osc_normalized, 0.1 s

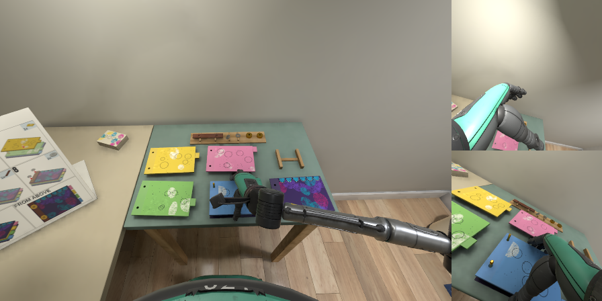R 368 -28 18, 5 22 -97, 100 2 6, 96, tips 16 -19 119, 21 109 123, 4 109 125, -13 109 120, -28 100 104. L 466 58 530, 24 -82 -51, -92 -35 14, 96, tips 15 12 123, 21 -106 124, 4 -106 125, -13 -107 122, -28 -104 102. Base. Head 0 48. Camera 98 0 565, 64 0 -77, 0 -100 0

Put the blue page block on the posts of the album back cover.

[-0.006, 0.013, 0.075, 0.000, 0.000, 0.000, -1.00, 0.002, -0.011, -0.012, 0.000, -0.006, 0.000, 0.000, 0.013, -0.010, 0.000, 0.007, -0.005, 0.000, 0.000, 0.000, 0.000, 0.000, 0.000, 0.000, 0.000, 0.000, -1.00, 0.000, 0.000, 0.000, 0.000, 0.000, 0.000, 0.000, 0.000, 0.000, 0.000, 0.000, 0.000, 0.000, 0.000, 0.000, 0.000, 0.000, 0.000, 0.000, 0.000]
